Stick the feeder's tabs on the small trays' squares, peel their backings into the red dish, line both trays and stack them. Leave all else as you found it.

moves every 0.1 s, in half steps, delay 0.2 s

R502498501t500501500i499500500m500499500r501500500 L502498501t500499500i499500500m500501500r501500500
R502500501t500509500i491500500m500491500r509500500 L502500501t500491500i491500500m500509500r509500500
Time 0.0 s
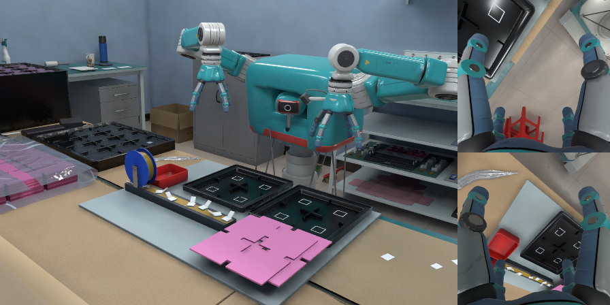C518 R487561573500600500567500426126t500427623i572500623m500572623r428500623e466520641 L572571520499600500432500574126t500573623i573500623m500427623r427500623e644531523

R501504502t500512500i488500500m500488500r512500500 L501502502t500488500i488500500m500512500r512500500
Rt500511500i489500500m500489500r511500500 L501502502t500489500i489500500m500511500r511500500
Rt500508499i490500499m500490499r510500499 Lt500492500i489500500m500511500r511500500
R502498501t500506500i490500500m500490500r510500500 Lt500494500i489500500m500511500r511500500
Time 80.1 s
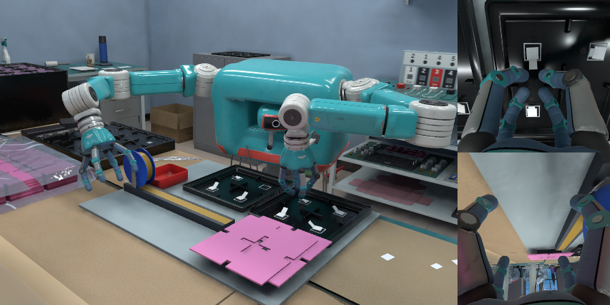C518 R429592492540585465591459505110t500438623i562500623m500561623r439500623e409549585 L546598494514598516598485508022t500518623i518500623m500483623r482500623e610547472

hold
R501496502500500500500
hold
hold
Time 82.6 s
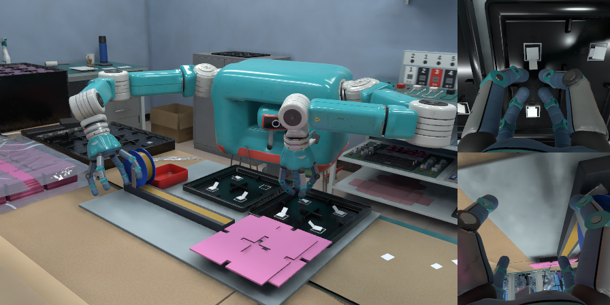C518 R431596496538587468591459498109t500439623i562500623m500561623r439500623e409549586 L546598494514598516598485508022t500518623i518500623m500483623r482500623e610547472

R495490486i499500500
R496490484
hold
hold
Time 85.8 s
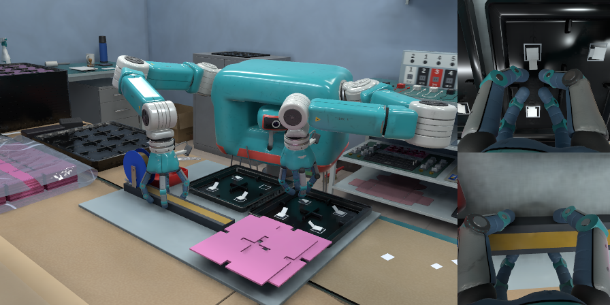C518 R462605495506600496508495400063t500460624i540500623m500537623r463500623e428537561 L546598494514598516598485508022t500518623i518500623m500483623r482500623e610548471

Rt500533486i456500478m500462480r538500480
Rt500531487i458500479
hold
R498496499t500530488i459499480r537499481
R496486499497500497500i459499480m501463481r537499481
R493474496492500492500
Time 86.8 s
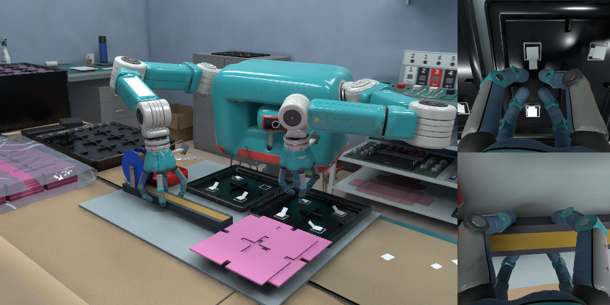C518 R461603493512599491507490401058t500463622i538500623m500534622r466500622e426537563 L546598494514598516598485508022t500518623i518500623m500483623r482500623e610548472

R525448401481498480500i459499480m501463481r537499481
R531460409485500486500i459499480m501463481r537499481
R542468431487500488500i459498480m501463481r537498481
R546466453487500488500i459498480m501463481r537498481
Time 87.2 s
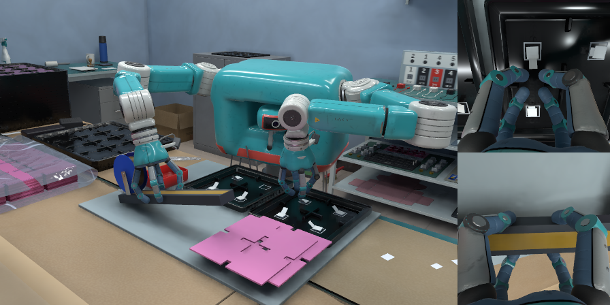C518 R463594474529593477504475403058t500463622i537500622m500534622r466500622e432541557 L546598494514598516598484508022t500518623i518500623m500483623r482500623e610548472

R534464474485500486500i459498480m501463481r537498481
R521464485484500483500i459498480m502463481r537498481
R510466494483502481500i459498480m502463481r537498481
R507464498483500481500i459498480m502463481r537498481
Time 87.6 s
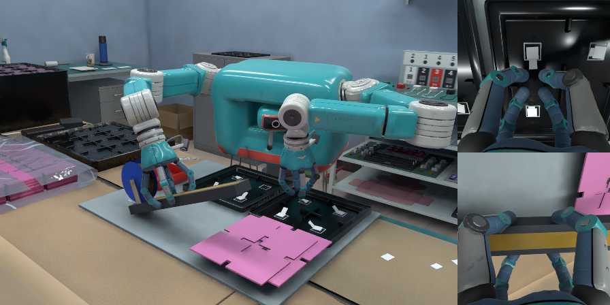C518 R472590462538587468501465406058t500463622i537500622m500534622r466500622e442544551 L546598494514598516598485508022t500518623i518500623m500483623r482500623e610548472

R509466498484500483500i459498480m502463481r537498481e478506511
R512472495487500486500i459498480m502463481r537498481e488506507
R514478494491500489500i459498480m502463481r537498481e498506499
R517480490492500492500i459498480m502463481r537498481e505504495
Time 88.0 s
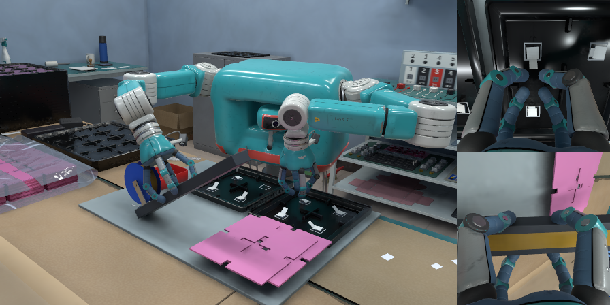C518 R474584459549576458495454411058t500463622i537500622m500534622r466500622e436546554 L546598494514598516598485508022t500518623i518500623m500483623r482500623e610547472

R524478490493500494500i459498480m502463481r537497481e510500492
R526482497i459497480m502463481r537497481e508498494
R534480513501502502500i459497480m502463481r537497481e499484498 L501496502
R540478534508502508500i459497480m502463481r537497481e490470508
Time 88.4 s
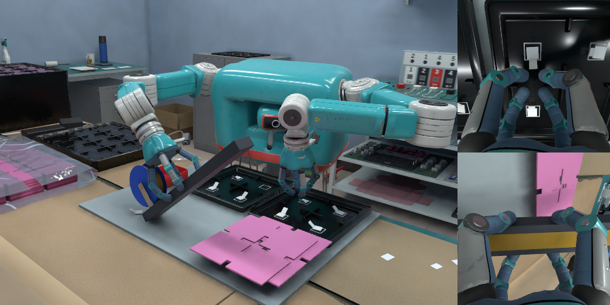C518 R478582457555570454492450414058t500463622i537500622m500534622r466500622e437547553 L546598494514598516598485508022t500518623i518500623m500483623r482500623e610547472

R532484557513500514500i459497480m502463482r537497481e482456514
R511500574517500519500i459497480m502463482r537497481
R477516575520500524500i459497480m502463482r537497481
R452526570523500529500i459497480m502463482r537497481
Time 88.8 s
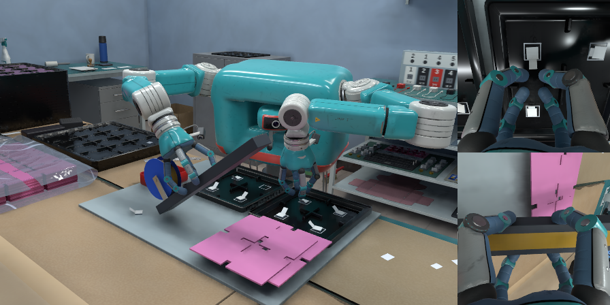C518 R485580463551575457494454412058t500463622i537500622m500534622r466500622e435542555 L546598494514598516598485508022t500518623i518500623m500483623r482500623e610547472

R437532563525500530500i459497480m502463482r537497481
R435536561525500530500i459497480m502463482r537497481e485480517
R438540560526498528500i459497480m502463482r537497481e487484515
R442542561526498528500i459497480m502463482r537497481e491490510
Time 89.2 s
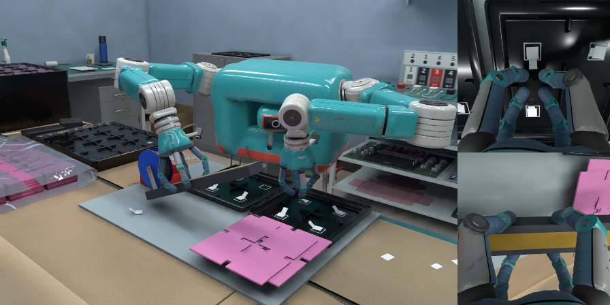C518 R476588478534589471502468405058t500463622i537500622m500534622r466500622e429537560 L546598494514598516598485508022t500518623i518500623m500483623r482500623e610547472

R454542554524500527500i458497479m503463481r537497481e496494505
R471532544518500524500i458497479m503463481r537497481e502494501
R490524530516500519500t500531488i458497479m503463482r537497481e511498491
R500514516511500513500i459497479m503463481r537497481
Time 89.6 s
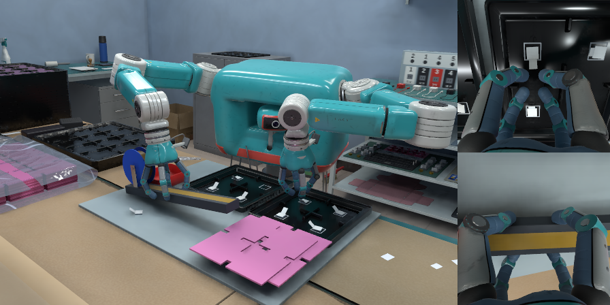C518 R463600490516598487507486401058t500463622i537500622m500534622r466500622e427535563 L546598494514598516598484508022t500518623i518500623m500483623r482500623e610548472

R500502506t500530488i458497479m503463482r537497481
Ri458497479m503463481r537497481
R501490504i458497479m503463482r537496481
Ri458497479m503463482r537496481
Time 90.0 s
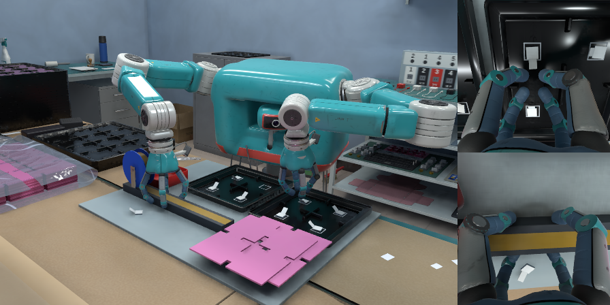C518 R462606494506600495508495400058t500463622i537500622m500534622r466500622e428536561 L546598494514598516598485508022t500518623i518500623m500483623r482500623e610547472

R503498503t500523493i467498487m502471488r529498488
Rt500508498i488499497m501489497r511499497
Rt500499500i501500500m500501500r499500500
Rt500498500i502500500m500502500r498500500
Rt500497500i502500500m500503500r497500500
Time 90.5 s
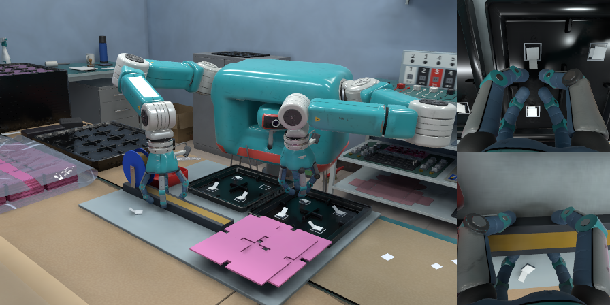C518 R462606494506600495508494400061t500461622i539500623m500535622r464500622e428536561 L546598494514598516598485508022t500518623i518500623m500483623r482500623e610547472

Rt500497500i503500500m500503500r497500500
hold
Rm500502500r498500500
Rt500501500r499500500
hold
R499496502t500501500m500502500r498500500
R499486502t500499500m500503500r497500500
R500472500r497500501
R502456501
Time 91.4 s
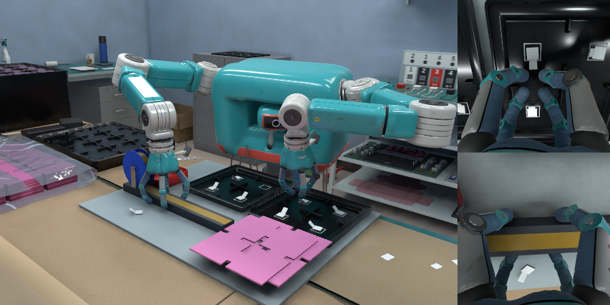C518 R462606495506600495508495400068t500458623i542500623m500540622r460500622e428536561 L546598494514598516598485508022t500518623i518500623m500483623r482500623e610547472

R500448500m500501501
R499452502
R496462499502504501500t500504501i496500501m500496501r504500500
R482484483505526495500t500512501i488500501m500488500r512500500
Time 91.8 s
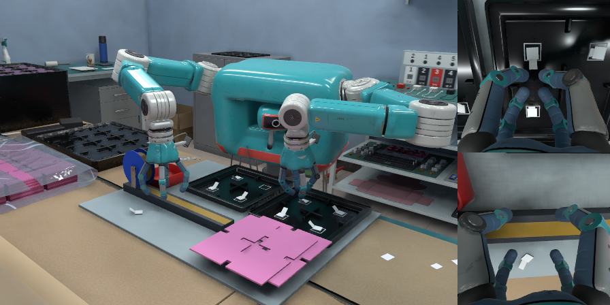C518 R462598495506600495508495400071t500457623i542500623m500542623r457500623e428532562 L546598494514598516598485508022t500518623i518500623m500483623r482500623e610547472

R464508465508552492500m500488500r512500500e520514481
R450520455513570491500t500512500i488500500m500488500r512500500
R447518450515576492500t500504499i495500499m500495499r505500499
R457514459512562493500t500514495i481500493m500481493r519500493
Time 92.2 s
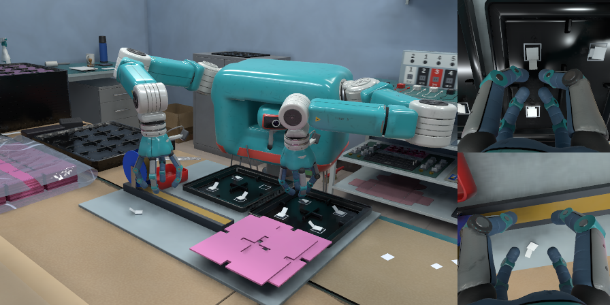C518 R457595491508600498488499401055t500467624i535500624m500535623r465500623e430532560 L546598494514598516598485508022t500518623i518500623m500483623r482500623e610548472

R470510473507542496500t500503499i496500499m500496499r504500499
R485504487504522499500t500511496i484500494m500484494r516500494
Rt500497502i504500503m500504503r496500503
Rt500504499i493500498m500493498r507500498
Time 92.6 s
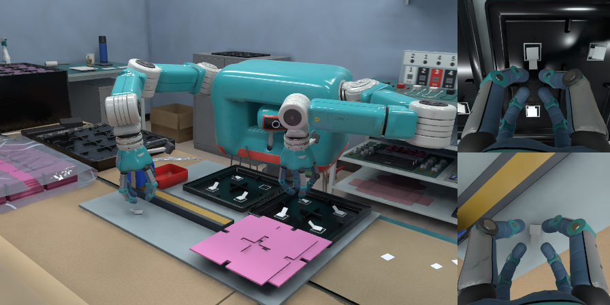C518 R448599482514599502445510417029t500478621i521500620m500521620r479500620e438539553 L546598494514598516598485508022t500518623i518500623m500483623r482500623e610548471

Rt500495502i506500503m500506503r494500503
Rt500497502i505500502m500505502r495500502
R500496500
R502502501
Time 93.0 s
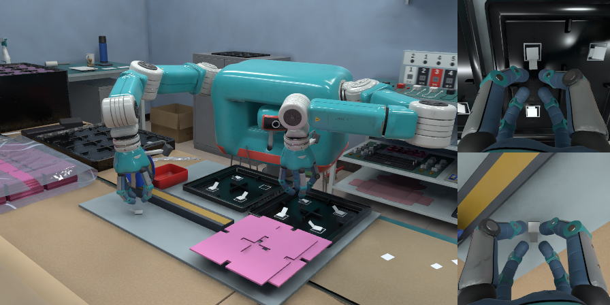C518 R448599481514599503443510419025t500479621i518500620m500518620r482500620e439540552 L546598494514598516598485508022t500518623i518500623m500483623r482500623e610548471

R506516502m500502501
R510526503500502500500
R510532501
R508528502t500505500i496500500m500495500r504500500
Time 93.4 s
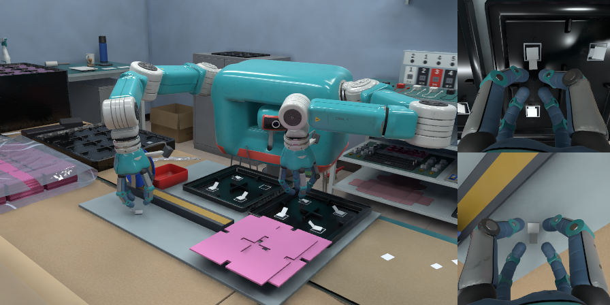C518 R448601481514599502443510419035t500475623i524500623m500524623r476500623e439541552 L546598494514598516598485508022t500518623i518500623m500483623r482500623e610548471

R504516501
Rt500505500i496500500m500495500
R503504503500500500500t500505500i495500500m500495500r504500500
Rt500505500m500495500r504500500
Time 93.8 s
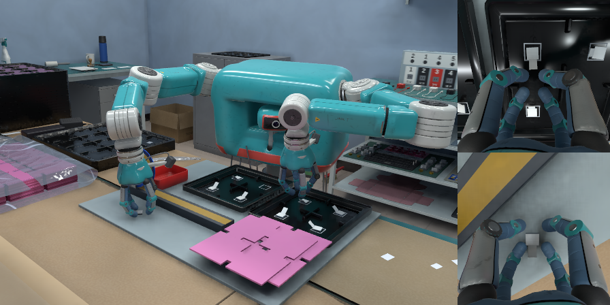C518 R449606481514599502442510419031t500479623i522500623m500523623r478500623e439544552 L546598494514598516598485508022t500518623i518500623m500483623r482500623e610548471

Rt500505500i495500500m500495500r504500500
R505500505t500505500i495500500m500494500r504500500
R505494505t500505500i495500500r504500500
R503482505t500505500i495500500m500494500r504500500
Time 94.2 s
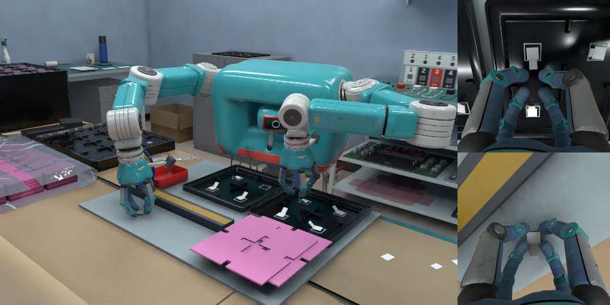C518 R449606481513599501442509419023t500484623i517500623m500521623r482500623e439544552 L546598494514598516598485508022t500518623i518500623m500483623r482500623e610548471

R501466502t500505500i495500500m500493499r499500500e501480502
R512450508500496500500t500505500i495500500m500499499r499500500e498464506
R536438520500488500500t500505500i495500500
R563438534500480500500t500505500i495500500
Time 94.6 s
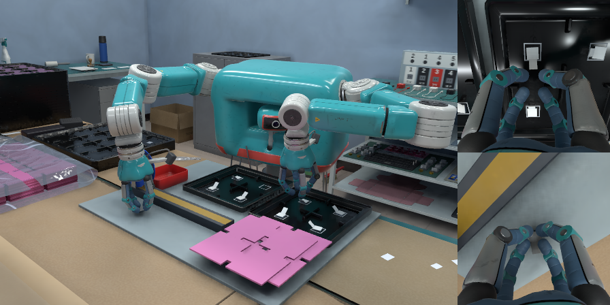C518 R450603481514599502442510419013t500490623i512500623m500516624r484500624e439541552 L546598494514598516598485508022t500518623i518500623m500483623r482500623e610548472

R585444546500476500500i494500499m500501500
R599460554500474500500i495500499r501500499
R604476558500474500500t500506497i492500496m500494498r507500497e502464509
R606488558500474500500t500503499i494500499m500497500r504500500e513470499
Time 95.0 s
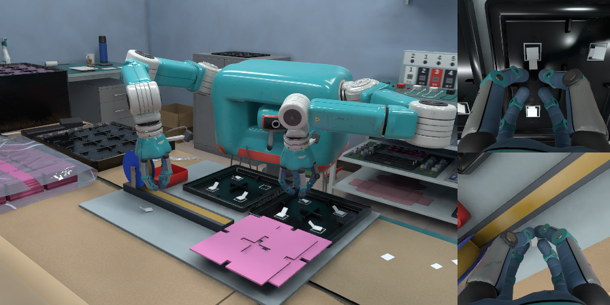C518 R462591488513599504453509412008t500494624i509500624m500516623r483500623e436531556 L546598494514598516598485508022t500518623i518500623m500483623r482500623e610548472

R608494559500474500500m500496501r504500501e518478495
R608498559500474500500m500497501r502500501
R609496557501474498500m500496500r504500500
R611500558501474498500m500494500r505500500
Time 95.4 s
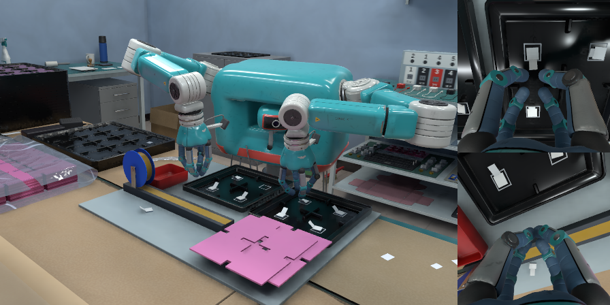C518 R485588501511599506471509405005t500495625i508500625m500513623r487500623e438525557 L546598494514598516598485508022t500518623i518500623m500483623r482500623e610548472

R609504557500474500500m500495500r505500500e548490478
R604514558500474500500m500495500r506500500e554492476
R599530556502474499500i495500497m500494499r507500499
R583536546501478498500t500504497i493500496m500496498r505500498
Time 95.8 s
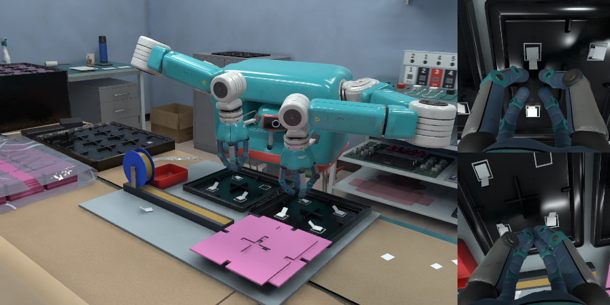C518 R509589513510599508491508401001t500494625i508500626m500509624r490500624e447522552 L546598494514598516598485508022t500518623i518500623m500483623r482500623e610548472

R558536531501484498500t500505496i491500495m500494496r506500496
R533526517501490498500
R514512508t500506497i490500495m500493497r507500496
R503500503t500506497i491500495m500493497
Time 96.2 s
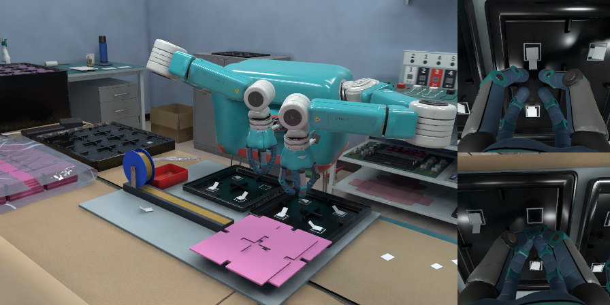C518 R527596523509599510507509401000t500494624i508500625m500507624r492500624e458525547 L546598494514598516598485508022t500518623i518500623m500483623r482500623e610548472

hold
hold
Rt500505497
R500492500i492500496m500494497r506500497
R500472500499500502500t500495499i502500498m500504499r497500499
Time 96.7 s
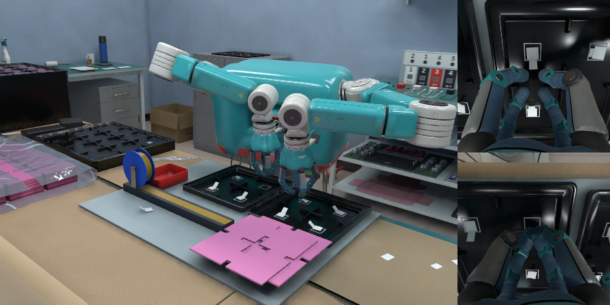C518 R528598524509599510509509401000t500495624i508500625m500507624r492500624e459526546 L546598494514598516598485508022t500518623i518500623m500483623r482500623e610548472

R498446499t500482500i521500500m500521501r480500501
R483418493499500504500t500469500i533500499m500531500r469500500e493452519
R463402484498500506500t500470500i531500500m500530500r471500500
R434420469t500479499i521500499
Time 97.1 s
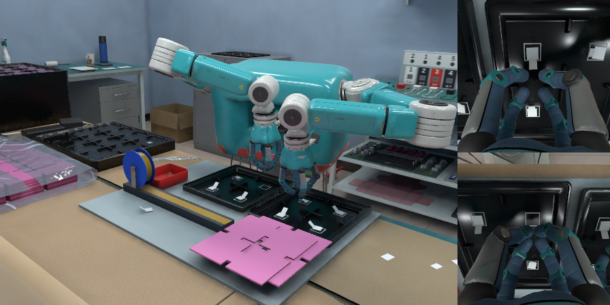C518 R528590524508599510509509401017t500485624i516500624m500515624r484500624e459523547 L546598494514598516598485508022t500518623i518500623m500483623r482500623e610548472

R407452455499500504500i509500499
R392476449498500506500t500497499
R388492448498500506500
R388498448498500506500e460510518
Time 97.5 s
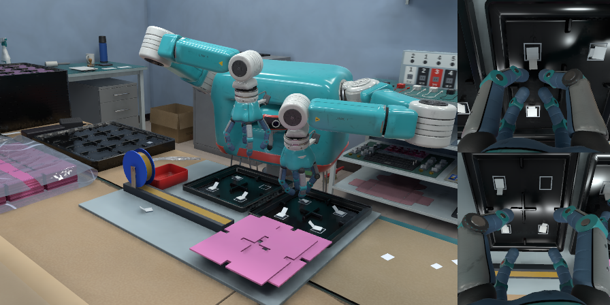C518 R511576516505599509509508401067t500459623i541500624m500539623r460500623e451516553 L546598494514598516598485508022t500518623i518500623m500483623r482500623e610548472

R386498448498500506500e469508514
R388496446498500506500e475512510
R388498448498500506500e480516505
R388500448498498506500e487518501
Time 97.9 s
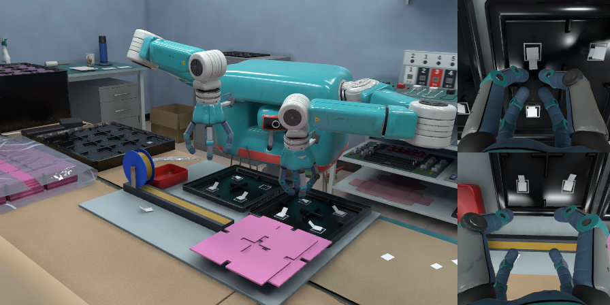C518 R486575504502600508509508401068t500459623i541500624m500540623r459500623e442519557 L546598494514598516598485508022t500518623i518500623m500483623r482500623e610548471

R388500448498498506500
R392512449498500506500
R401534454498500508500
R427568465
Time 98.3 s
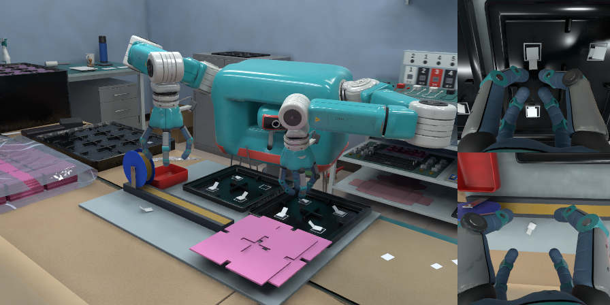C518 R461576492498600507509507401068t500459623i541500624m500540623r459500623e439523557 L546598494514598516598485508022t500518623i518500623m500483623r482500623e610548472

R456592479496500505500
R479586492496500505500e496540491
R496560499
R502530501
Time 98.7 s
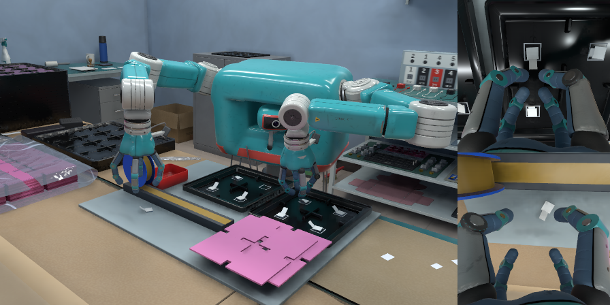C518 R446592485494600506509507401068t500459623i541500624m500540623r459500623e439533553 L546598494514598516598485508022t500518623i518500623m500483623r482500623e610548472

hold
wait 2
R501496502
R501500502
R501518502
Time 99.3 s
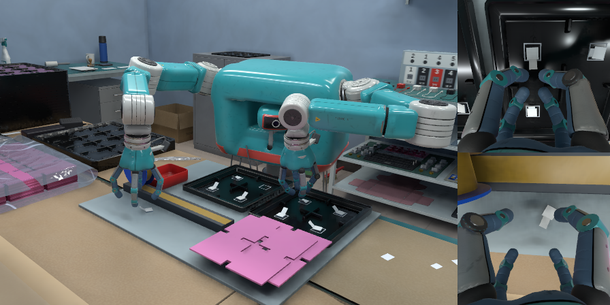C518 R446598485493600506509506401068t500459623i541500624m500540623r459500623e439537553 L546598494514598516598485508022t500518623i518500623m500483623r482500623e610547472

R503534503
R501536502
R499526502
R496512501499500502500
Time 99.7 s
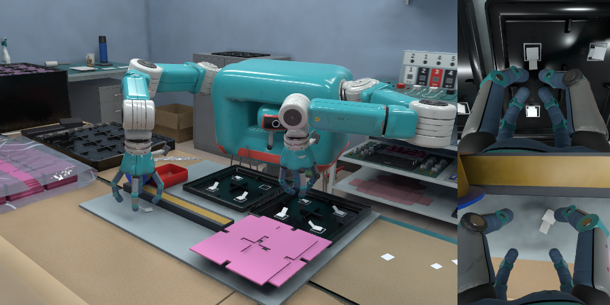C518 R446603485493600506509506401068t500459623i541500624m500540623r459500623e439539553 L546598494514598516598485508022t500518623i518500623m500483623r482500623e610548472

R492502498i499500500
R489502495i499500500
R485502494i497500500
R483502495i496500500
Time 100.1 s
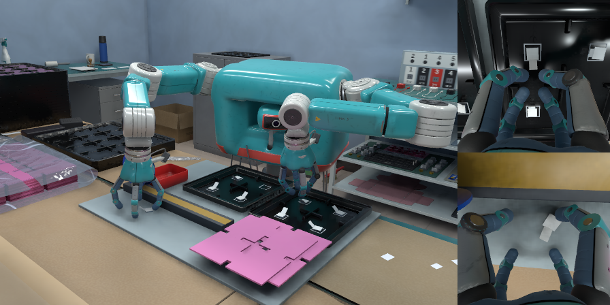C518 R446606485493600505509506401068t500459623i543500623m500540623r459500623e439541552 L547597494514598516598485508022t500518623i518500623m500483623r482500623e610547472

R483502495i494500500
R485502496m500501500
R485500496i493500500
R490494499i492500500
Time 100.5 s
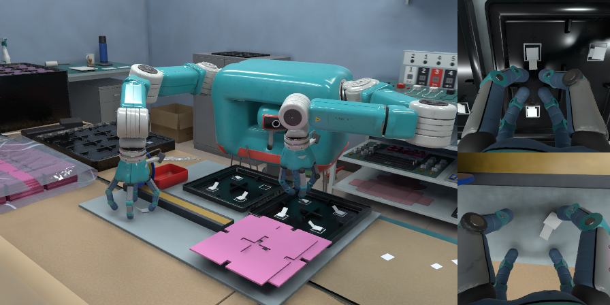C518 R443606483494600505509506401068t500459623i545500623m500540623r459500623e440543552 L546598494514598516598485508022t500518623i518500623m500483623r482500623e610548472

R499484502
R504470501
R504460501t500504501i495500500m500496500r505500500
R504472501499508498500t500512501i489500500m500488500r512500500
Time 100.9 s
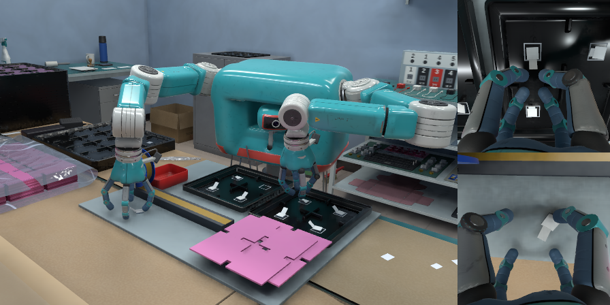C518 R441605483493600506509506401068t500459623i539500623m500541623r459500623e440542552 L546598494514598516598485508022t500518623i518500623m500483623r482500623e610548472

R508486502500516494500i488500500m500488500r512500500
R514492502501528490500t500512500i495500500m500488500r512500500
R521492500500538485500i495500500m500495500r506500500e502500501
R525492501500542485500m500495500r505500500e500498500
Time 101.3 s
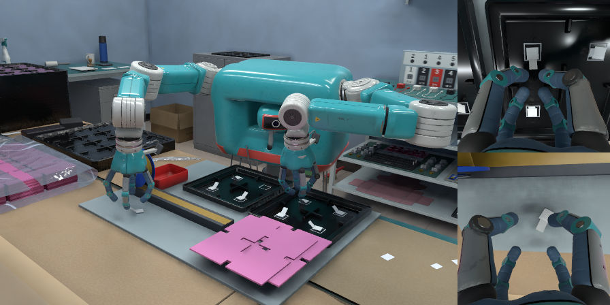C518 R442600483495600506503506400051t500468624i530500623m500533623r467500624e440540552 L546598494514598516598485508022t500518623i518500623m500483623r482500623e610547472

R521490500502542486500t500504498i492500498m500494498r506500498
R516494500501532488500t500501500i498500500m500497500r502500500
R510500501502522492500m500499500
R506500502501512496500
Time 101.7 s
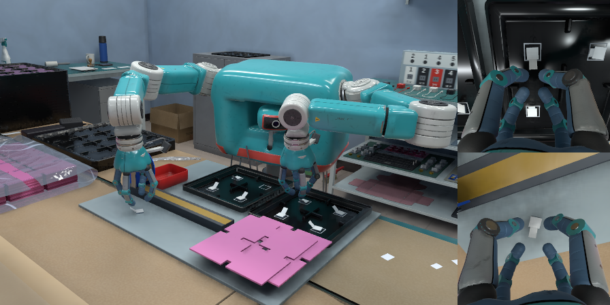C518 R447598482508600506474508404037t500475623i525500623m500526623r475500623e440540552 L546598494514598516598485508022t500518623i518500623m500483623r482500623e610548472

hold
Ri501500500
R499498502
hold
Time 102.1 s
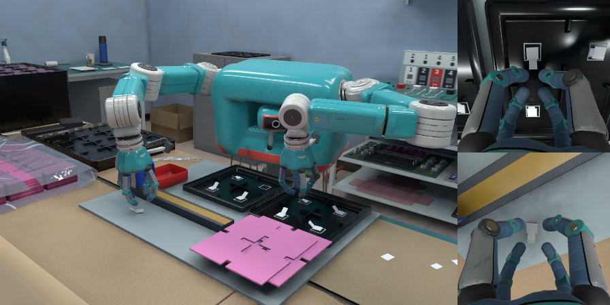C518 R449599482512599506464510407036t500476623i524500623m500524623r475500623e440541552 L546598494514598516598485508022t500518623i518500623m500483623r482500623e610548472

hold
R503508505500504500500
R504522507500506500500
R505532505500508500500
R507532504500510500500t500505500i496500500m500496500r505500500
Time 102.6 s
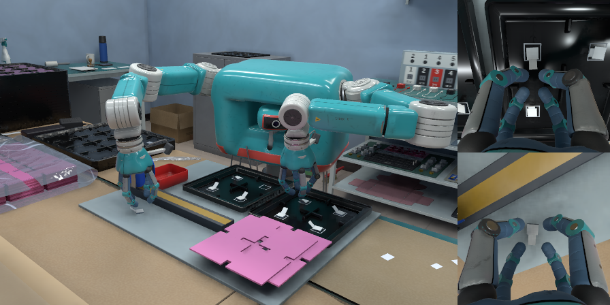C518 R449601483512599506462510408036t500475623i525500623m500524623r475500623e439541552 L546598494514598516598485508022t500518623i518500623m500483623r482500623e610548472

R505522504t500506500i495500500r506500500
R501508502498502499500t500506500i495500500m500495500r506500500
Rt500506500i495500500m500495500r506500500
Rt500506500i495500500m500495500r506500500
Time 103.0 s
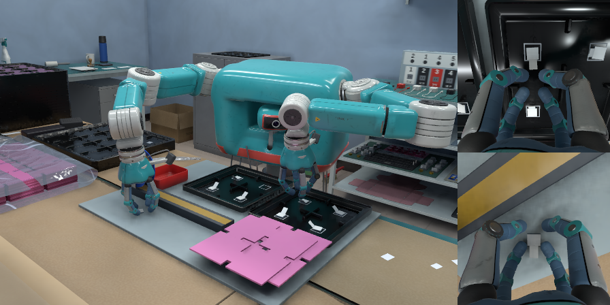C518 R449606484513599505458510410028t500480623i522500623m500522623r478500623e438544553 L546597494514598516598485508022t500518623i518500623m500483623r482500623e610548472

Rt500506500i495500500m500495500
Rt500506500i494500500m500495500r507500500
R506498500t500506500i494500500m500495500r507500499
R506490500t500506500i494500500m500499500r508500499
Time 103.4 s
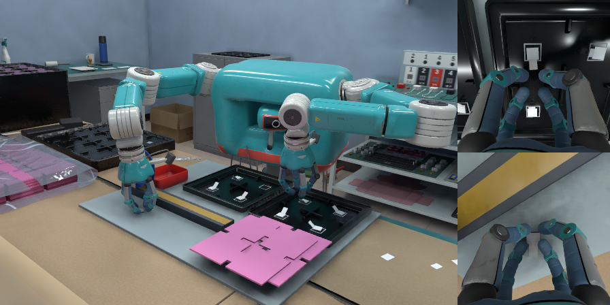C518 R449606484512599504457509410016t500487624i516500623m500517623r480500624e437544553 L546598494514598516598485508022t500518623i518500623m500483623r482500623e610548472

R504476501t500506500i494500500r504500499
R503458503t500506500i494500500
R523444513500494500500i494500499e495458509
R551438527500488500500t500503499i493500499m500498499e490448512
